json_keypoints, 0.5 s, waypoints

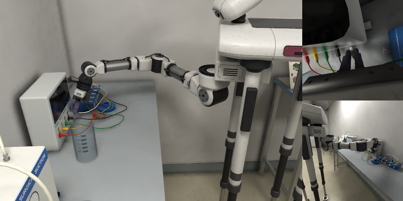R 893 46 66, 32 28 -90, 24 -95 -21, 11. Base. Camera 253 1060 688, 21 -87 -45, -97 -23 -2
{"arm": {"points": [854.4, 12.9, 174.6, 889.6, 61.3, 69.5, 897.2, 31.4, 62.9]}, "base": [0.0, 0.0, 0.000]}

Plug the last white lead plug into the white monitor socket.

{"arm": {"points": [853.9, 13.5, 173.1, 891.9, 56.9, 67.4, 896.7, 37.9, 63.2]}, "base": [0.8, 0.2, 0.001]}
